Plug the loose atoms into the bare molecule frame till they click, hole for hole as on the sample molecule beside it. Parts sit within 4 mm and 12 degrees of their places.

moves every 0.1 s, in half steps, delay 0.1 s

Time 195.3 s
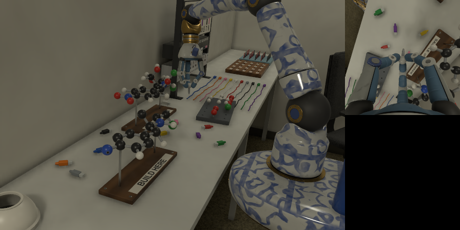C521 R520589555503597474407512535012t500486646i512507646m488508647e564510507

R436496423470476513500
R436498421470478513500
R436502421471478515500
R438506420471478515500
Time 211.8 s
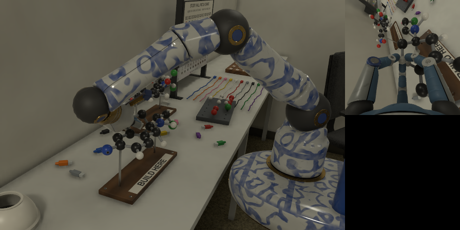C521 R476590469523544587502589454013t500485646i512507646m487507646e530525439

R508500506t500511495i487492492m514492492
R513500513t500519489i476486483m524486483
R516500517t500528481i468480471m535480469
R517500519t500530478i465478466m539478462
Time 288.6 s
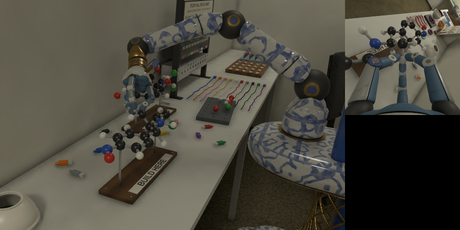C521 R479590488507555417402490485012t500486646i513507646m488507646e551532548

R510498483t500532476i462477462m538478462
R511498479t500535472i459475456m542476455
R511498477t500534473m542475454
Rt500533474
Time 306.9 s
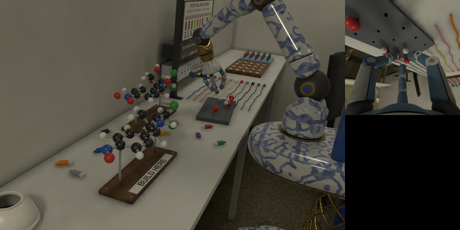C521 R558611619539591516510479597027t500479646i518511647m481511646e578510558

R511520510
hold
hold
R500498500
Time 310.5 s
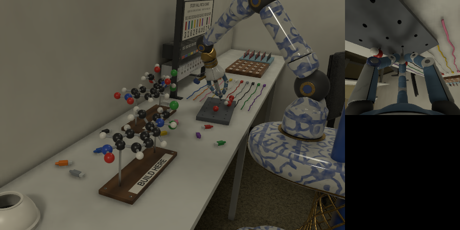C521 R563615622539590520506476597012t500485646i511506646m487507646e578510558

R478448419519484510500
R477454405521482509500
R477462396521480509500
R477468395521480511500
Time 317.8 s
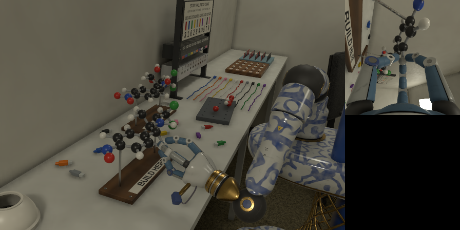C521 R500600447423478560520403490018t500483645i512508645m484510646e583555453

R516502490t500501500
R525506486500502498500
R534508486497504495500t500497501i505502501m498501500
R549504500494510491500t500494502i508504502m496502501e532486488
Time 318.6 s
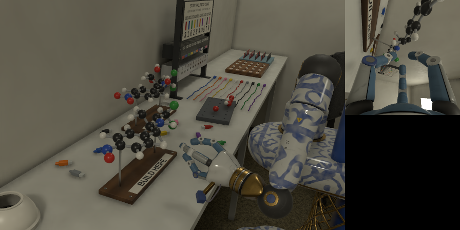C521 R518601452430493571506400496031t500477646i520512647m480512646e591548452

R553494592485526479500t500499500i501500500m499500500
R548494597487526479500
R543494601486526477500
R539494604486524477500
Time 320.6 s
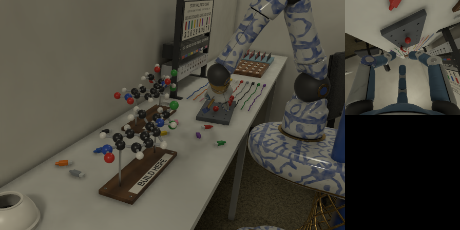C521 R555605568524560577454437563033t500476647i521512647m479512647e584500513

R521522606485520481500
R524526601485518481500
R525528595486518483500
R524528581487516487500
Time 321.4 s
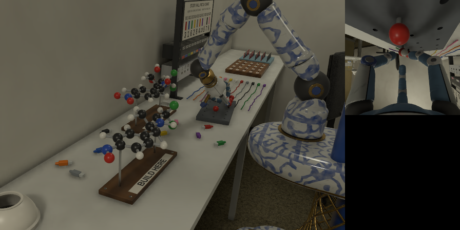C521 R566617603555564554462462584033t500476647i521512647m479512647e566511534

hold
R500500500
hold
R500500500
R505504503
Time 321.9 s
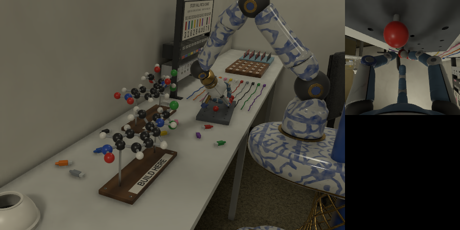C521 R567618604556564553462463585033t500476647i521512647m479512647e565513536

R508510508
R511514512
R513516513
R513512511
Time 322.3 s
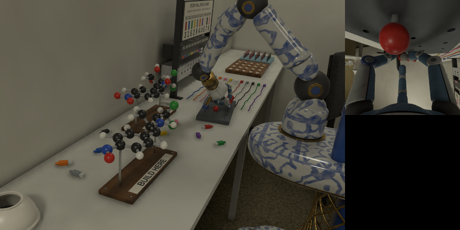C521 R569620606556564553462463585033t500476647i521512647m479512647e564514537

R511510510
R508508506
R505504503
hold
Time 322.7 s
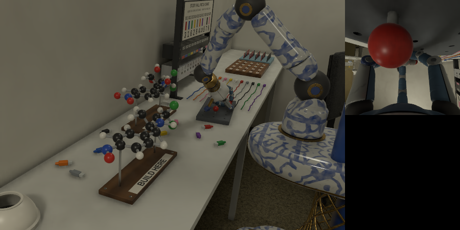C521 R571623608556564553462463585033t500476647i521512647m479512647e562515538

R500500500
Rt500501500i498499500m501499500
Rt500505500i495497500m504498500
hold
Rt500505500i495497500m504498500
Rt500505500i495497500m504498500
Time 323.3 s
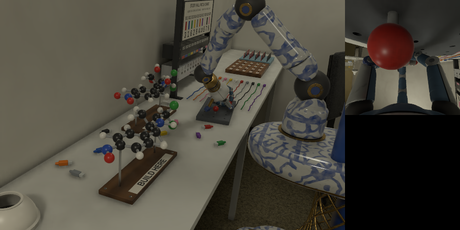C521 R571623608556564553462463585026t500479647i517510647m482510647e562515538

Rt500505500i495497500m504498500
Rt500501499i497499499m502499499
Rt500506497i491495495m508495496
Rt500510495i486491491m514492492
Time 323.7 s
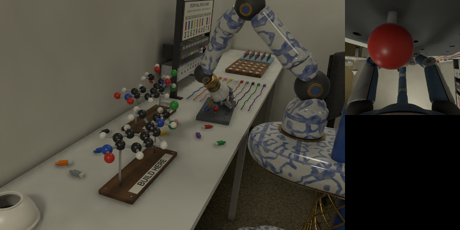C521 R571623608556564553462463585021t500482647i515509648m483510647e562515538

Rt500513494i484490490m517491491
hold
Rm516492491
hold
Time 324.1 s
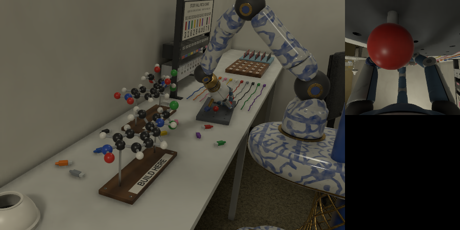C521 R571623608556564553462463585018t500483646i514508646m485508646e562515538

hold
R500490500
R500478498
R497466497499502502500
R494458493495508505500
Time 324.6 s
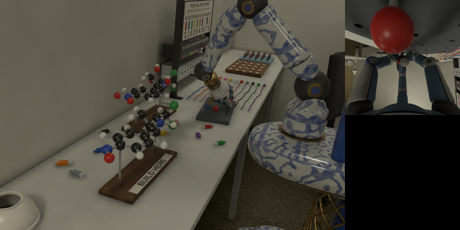C521 R571619608556564552463463585018t500483646i514508646m485508646e564514538

R489448478492516508500
R480440460488522511500
R473434441487528515500
R468432425485534516500
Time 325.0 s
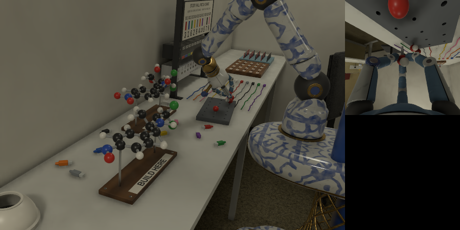C521 R567608601557572541477467591018t500483646i514508646m485508646e573506537

R465436414483538516500
R462442410485540516500
R463448406487542513500
R463454404486542512500
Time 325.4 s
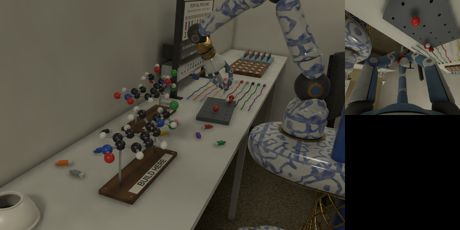C521 R559594581555582517507475597018t500483646i514508646m485508646e582500535

R462458402486544512500
R462462402488544511500
R462464402488544509500
R460468401488544509500
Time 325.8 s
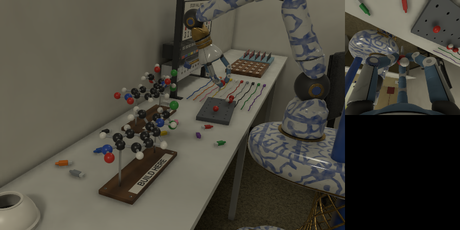C521 R551585559549587493539485591018t500483646i514508646m485508646e587498532

R460472401490544509500
R462476400490544509500
R460478401489544507500
R460482401489544507500i485490491m515492492
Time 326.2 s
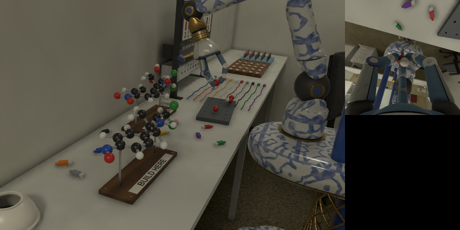C521 R542579537537589473567495574018t500483646i514508646m485508646e590497529

R459486399487544507500
R459488399487546507500
R457492399487546507500
R455496398485544508500
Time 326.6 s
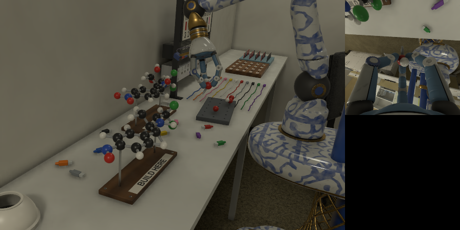C521 R532576514521587456587504549018t500483646i514508646m485508646e593495526

R453500400484542510500
R453504400484542510500
R451510401483544508500
R450516405481542509500
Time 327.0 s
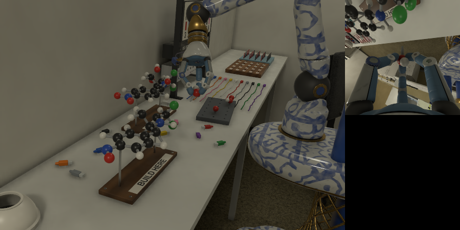C521 R521576492500583444597513519018t500483646i514508646m485509646e596494524

R448522414480538511500
R451526423480536511500
R456530438484530510500
R462532454486524510500
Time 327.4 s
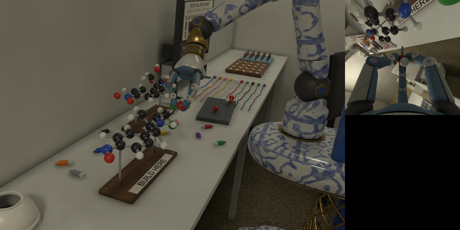C521 R510581474478573436597520490018t500483646i514508646m485509646e594495521

R469532473487518507500
R477528489491514504500
R487516497495508503500
R496506499
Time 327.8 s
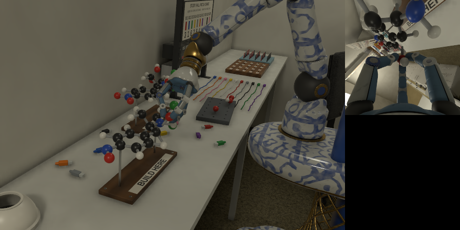C521 R503587468468567433595523477018t500483646i514508646m485509646e589497519

Rm514491492
hold
hold
R498504500500502500500
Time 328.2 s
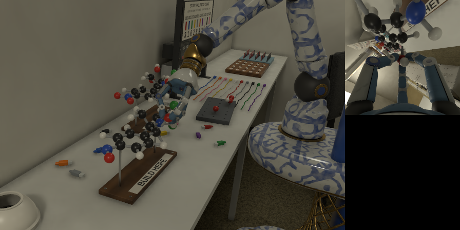C521 R503587468467567433594524477018t500483646i514508646m485508646e588497519

R496508499
R496508499
R496506501
R496506501
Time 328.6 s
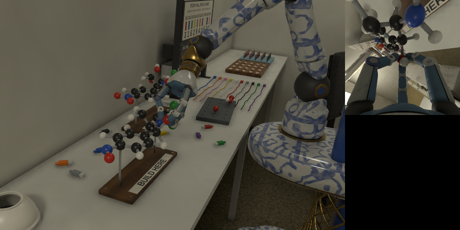C521 R502589468466567433594523476018t500483646i514508646m485508646e587498519

R496506501
R496506501
R496506501
hold
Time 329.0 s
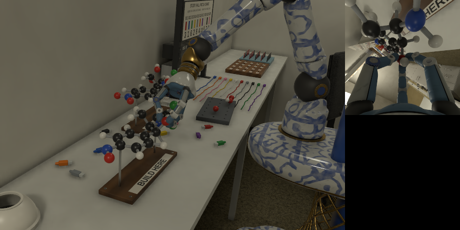C521 R501590468466567433594524476018t500483646i514508646m485508646e586499518

hold
R494506499t500517491i480488487m519489489
R490512500t500528482i467480472m532482475
R488516501t500536472i459475456m541476458
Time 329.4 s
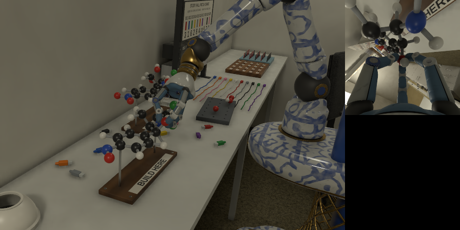C521 R501590468466566433594524476017t500484646i513508646m484509646e585499518

R486518501m542475457
R486518501t500534474i460475456m542476457
hold
R488516503i460474457m543475457
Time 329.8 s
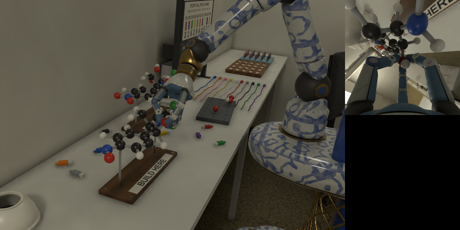C521 R500591468467566433594524477016t500486644i511510645m484510646e583500518

hold
R490514502
R496508501506498499500
R502500500508496498500
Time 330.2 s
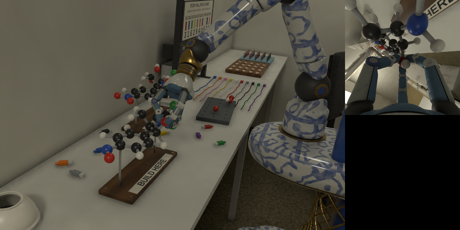C521 R500591468467566433594524477016t500486644i511510645m484509645e584500518

R502500500
hold
R495508503501500498500
R490514502
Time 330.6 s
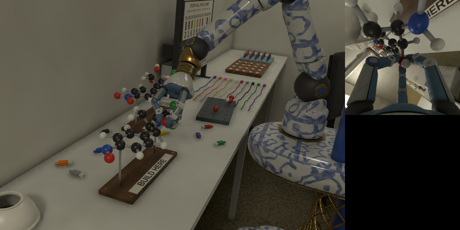C521 R501590468469568434595524479016t500486644i512510645m484509645e584499518

R486518503502500500500
R484520504
R484520504
R486520503
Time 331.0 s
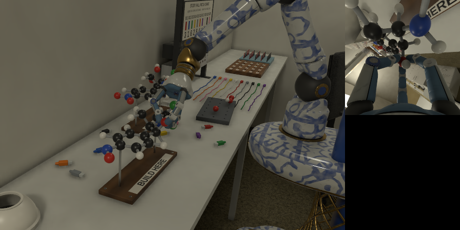C521 R500591468469568433595524481016t500487643i510511645m483510646e583500518

hold
hold
R492514502
R499508502
R502502501
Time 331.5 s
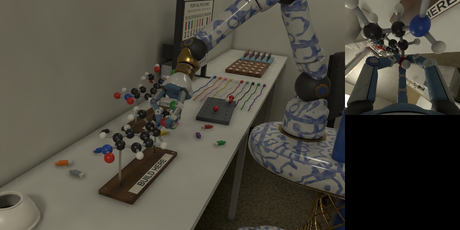C521 R500591468469568433595524481016t500487643i511511645m483509646e583500518

R506498501
hold
R504498501
Rm543476458
hold
Rt500527483i467479470m535480472
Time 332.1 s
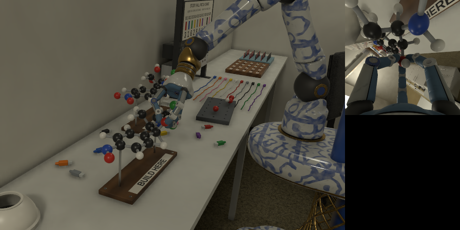C521 R500591468469568434595524480016t500485644i512510645m484508645e584499518

R502500501t500510495i487492492m514492493
R500502500t500499500i500500501m500500501
Ri501501500m499501500
Rt500499500i501501500m499501500
Rt500499499i501501499m499501499
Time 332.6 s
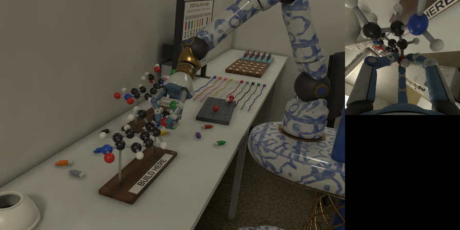C521 R501591468469568434595524480021t500483645i513511646m482509646e584499518

Rt500498499i502501499m498501499
Rt500498499m498501499
R500498502m499501500
R504492507t500499500i502501500
R506486515t500498502i505501501m500501501
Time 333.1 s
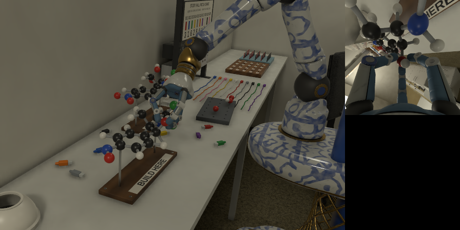C521 R501591468469569434595524480025t500480644i515512645m480510645e584499518

R510478522502498500500t500497502
R516474531503494497500i504500501m500501501
R524470548507488494500
R530470565512482491500t500499501
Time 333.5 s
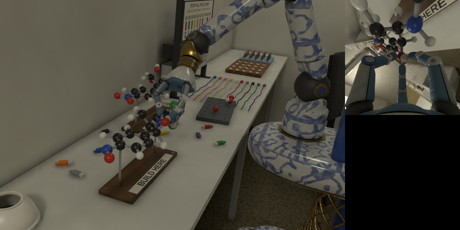C521 R503586473471570435596523482031t500478646i520513646m479511646e588498520

R538474581516474490500t500499501
R545482592516468490500t500499501
R544488598516466488500t500499500m499500500
R545494602516466488500
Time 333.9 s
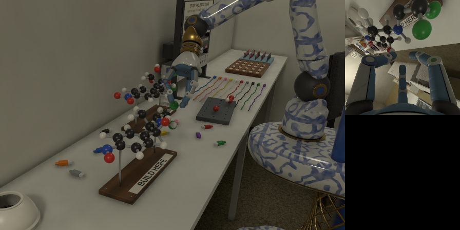C521 R512581490487578438598518502032t500476647i521513647m479512647e592496523

R543500603514466488500
R543504603514464488500
R541508603514462488500
R541512601512462489500
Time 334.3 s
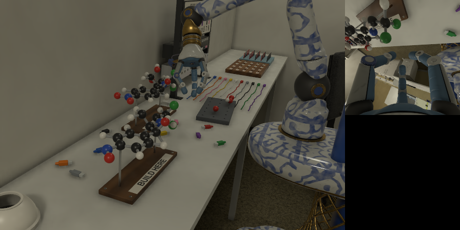C521 R522581512508584446596509528033t500476646i521513647m479512647e589497527

R540514599512462489500
R540516599510462489500
R540520599510462489500
R538522598510462489500
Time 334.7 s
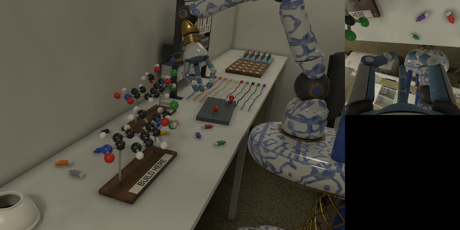C521 R532583535527586458584499554033t500476646i521513647m478512647e584499532

R538524598510462489500
R536528598510462489500
R536530596510462489500
R535530594509462487500
